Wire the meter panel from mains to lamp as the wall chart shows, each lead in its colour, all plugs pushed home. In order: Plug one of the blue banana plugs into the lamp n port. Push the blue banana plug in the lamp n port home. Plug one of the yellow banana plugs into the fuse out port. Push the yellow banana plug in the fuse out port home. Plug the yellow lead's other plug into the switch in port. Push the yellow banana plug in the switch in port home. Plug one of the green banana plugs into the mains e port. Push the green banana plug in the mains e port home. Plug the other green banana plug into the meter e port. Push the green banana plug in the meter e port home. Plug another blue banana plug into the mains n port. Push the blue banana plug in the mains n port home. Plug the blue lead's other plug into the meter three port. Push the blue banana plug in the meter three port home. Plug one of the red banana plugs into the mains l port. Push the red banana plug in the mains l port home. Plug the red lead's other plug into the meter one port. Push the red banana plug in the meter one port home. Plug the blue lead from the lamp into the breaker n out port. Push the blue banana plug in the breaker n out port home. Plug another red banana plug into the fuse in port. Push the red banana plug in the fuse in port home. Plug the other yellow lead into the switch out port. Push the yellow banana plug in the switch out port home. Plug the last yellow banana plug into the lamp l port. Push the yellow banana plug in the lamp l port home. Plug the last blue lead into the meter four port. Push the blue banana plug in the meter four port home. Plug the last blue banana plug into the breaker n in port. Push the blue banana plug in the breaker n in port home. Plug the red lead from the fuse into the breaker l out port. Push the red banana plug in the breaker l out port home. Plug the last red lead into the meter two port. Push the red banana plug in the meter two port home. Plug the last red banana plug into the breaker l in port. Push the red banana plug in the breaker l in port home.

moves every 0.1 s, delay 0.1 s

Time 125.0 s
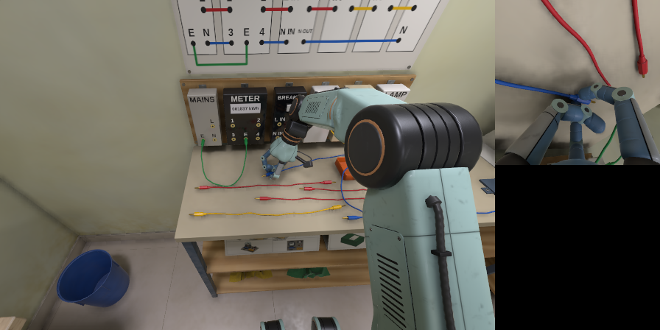C545 R521632369469594487413466464019t500528601i510503634m488503633e547538297

Ri488499492m513498492
Rt500501501
Ri489500493
Rt500501502
hold
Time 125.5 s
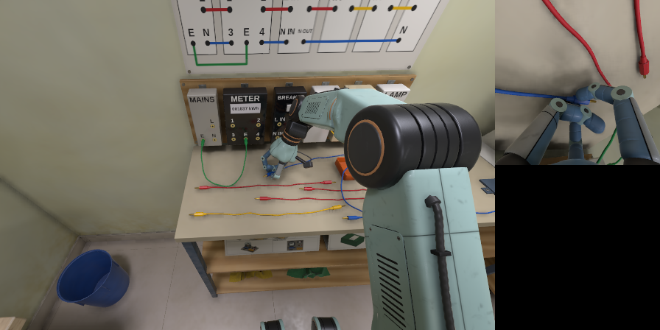C545 R521632369469594487413466464018t500528601i510501632m488502631e547539297

hold
R500489499
R498477499500501500500
R491467496500503500500
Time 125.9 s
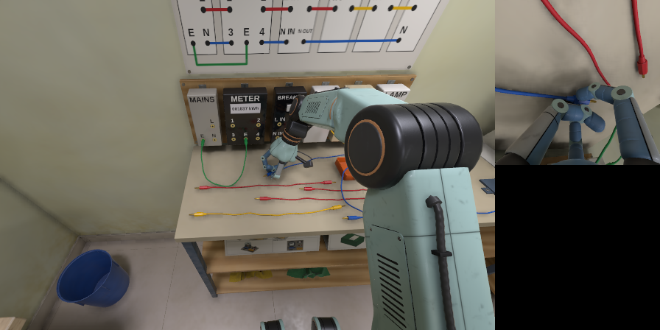C545 R521629368469594487413466464018t500529603i510501632m488502631e547537296

R483463492499506499500
R472462488499511499500
R464466484498514499500
R461468482498515499500
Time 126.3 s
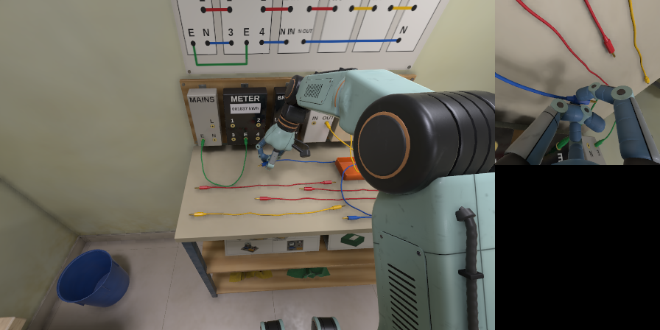C545 R514615365468594489410467473018t500529603i510501632m488502631e545531289

R461469482498515499500
R460468482498515500500
R460469483498515500500
R461469483498515500500
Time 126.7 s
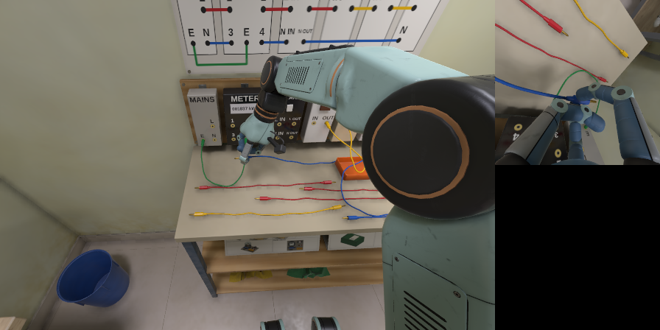C545 R496601357468594494406467495018t500529603i510501632m488502631e541523280

R461469483498515500500
R461469482498515500500
R460468482498515500500
R460469482498515500500
